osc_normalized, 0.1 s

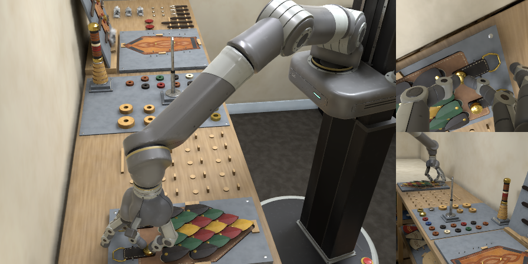R 722 284 46, 4 -3 -100, 76 -64 5, 5, tips 0 -15 172, 30 95 176, 0 13 175, -30 95 176. Base. Camera 864 953 861, -30 -75 -59, -93 36 2

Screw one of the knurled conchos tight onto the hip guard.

[0.000, 0.000, 0.025, 0.000, 0.000, 0.000, 1.00, 0.000, -0.055, 0.045, 0.000, 0.049, -0.023, 0.000, 0.069, 0.075, 0.000, 0.051, -0.026, 0.000, 0.000, 0.000]
